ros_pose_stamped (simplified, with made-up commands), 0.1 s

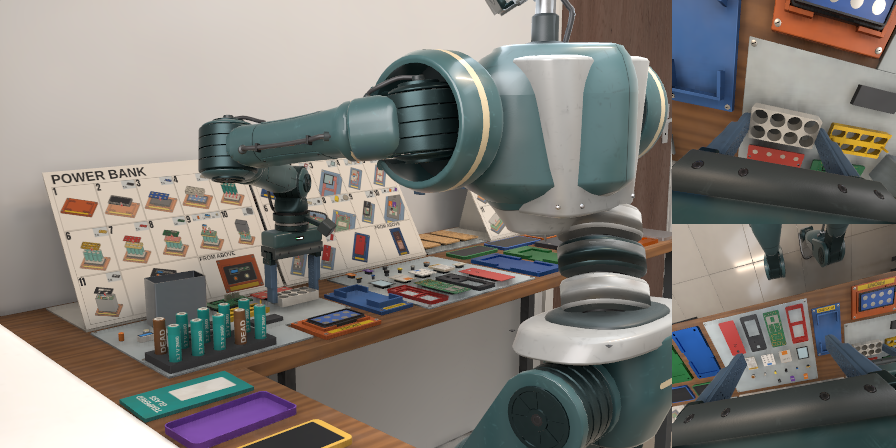R 347 -140 216, 0 0 -100, 0 100 0, 110. L 506 98 23, 1 0 -100, 1 100 0, 86. Base. Camera -625 949 402, 75 -64 -17, -65 -76 -2
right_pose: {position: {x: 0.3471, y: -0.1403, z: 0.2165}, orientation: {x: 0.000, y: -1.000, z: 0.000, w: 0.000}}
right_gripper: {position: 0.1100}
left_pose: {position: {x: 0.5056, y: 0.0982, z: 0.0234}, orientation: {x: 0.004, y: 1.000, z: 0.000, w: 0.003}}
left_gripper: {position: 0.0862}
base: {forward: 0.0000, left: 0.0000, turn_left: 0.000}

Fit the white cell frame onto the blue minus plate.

right_pose: {position: {x: 0.3469, y: -0.1400, z: 0.2167}, orientation: {x: 0.000, y: -1.000, z: 0.000, w: 0.000}}
left_pose: {position: {x: 0.4823, y: 0.1030, z: 0.0374}, orientation: {x: 0.004, y: 1.000, z: -0.001, w: 0.003}}
left_gripper: {position: 0.0795}
base: {forward: 0.0001, left: 0.0000, turn_left: 0.000}
